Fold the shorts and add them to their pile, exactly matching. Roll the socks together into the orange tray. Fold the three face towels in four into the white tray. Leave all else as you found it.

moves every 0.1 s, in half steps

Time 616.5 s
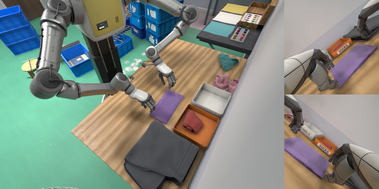C551 R500676372529594484583467455040t514523634i525579636m507579636r489579632e399596350 L531676416518596479436528571043t514479634i525419636m507419635r489419631e568602497

R479492492491498484500e468512503 L503490486492522497500
R479490492490500482500 L503490486492524497500t500503500i500498500m500498500r500498500
R476490491493500483500 L503492486494526496500t500501500i500499500
R476490491493498483500 L499490483494528496500t500503500i500498500m500498500r500498500e511472506
R476492489491498484500 L501490482495528498500t500501500e511470504
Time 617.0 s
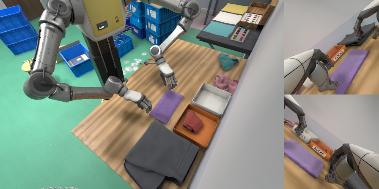C551 R495673369543588477577452459040t514523634i525579636m507579636r489579632e389599351 L532674411516594470455534582049t513482634i525417636m507417635r489416631e570596499

R476492489492498486500 L501492482495528498500t500503500i500497500m500497500r500497500e509474507
R478490490493498490500 L501494482495528498500t500501500i500499500m500499500r500499500e509476507
R480490489497498493500 L501494482497528497500t500503500i500498500m500498500r500497500
R483490490498498494500 L500496485498526496500t500501500r500499500
R484490489 L498498481501526497500t500502500i500498500m500498500r500498500
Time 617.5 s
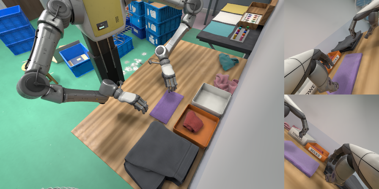C551 R490671366549583474574444462040t514523634i525579636m507579636r489579632e381599352 L532673406511593464477537590054t513484634i525414636m507414635r489413631e573590500

R486490488500498500500 L498500479504528498500
R486490487501498502500 L499500477506530498500t500502500i500498500m500498500r500498500e504472483
R486488487502498504500 L498502475510532498500
R486488487502498506500 L494502472514534498500t500502500i500498500m500498500r500498500
R486488487503500507500 L494504472516536497500
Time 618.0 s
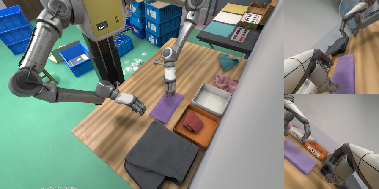C551 R487669362548584476576446463040t514523634i525579636m507579636r489579632e377594351 L531674400504595469501531595058t513486634i525412635m507412635r489411631e573583496

R486488488503500507500e494470492 L494504470516536497500t500502500i500498500m500498500r500498500
R486488487503498507500e494468492 L494506470516536497500
R486488487505498507500e493470494 L494506472518534497500t500502500i500498500m500498500r500498500
R486488488505498507500 L493508473519532498500
R489488490503498507500 L493508475519530498500t500502500i500498500m500498500r500498500
